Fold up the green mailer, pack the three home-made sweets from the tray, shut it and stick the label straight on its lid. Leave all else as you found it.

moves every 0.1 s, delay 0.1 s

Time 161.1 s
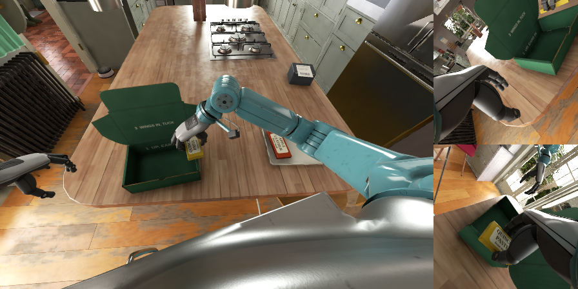C554 R472605326496599516403501474048t515513624i521575626m504576625e559581313 L388602296500600500479500402060t515491624i521416625m504416626e365539204 E482555

R447499490501503501500
R447499491500503501500
R451504492500503500500
R458509493
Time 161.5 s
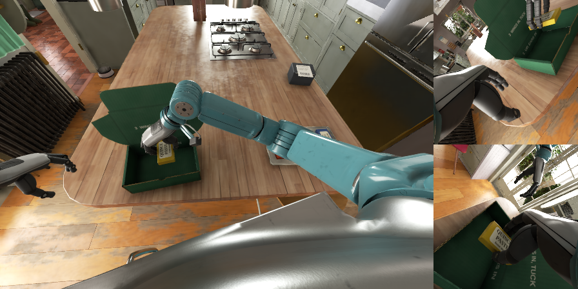C554 R449605323496599516402500478048t515513624i521575626m504576625e538580312 L388602296500600500479500402060t515491624i521416625m504416626e365539204 E482555

R475508495500501501500
R491503498
hold
hold
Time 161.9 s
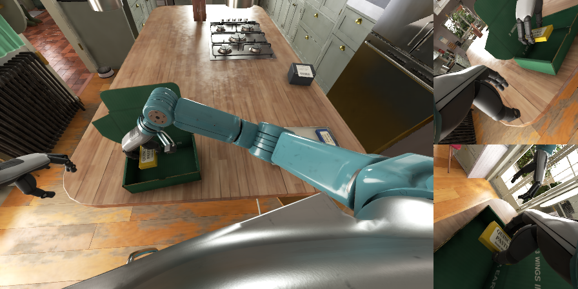C554 R440608321497599517402500480048t515513624i521575626m504576625e533579311 L388602296500600500479500402060t515491624i521416625m504416626e365539204 E482555

hold
R500517501
R501535501
R502544500
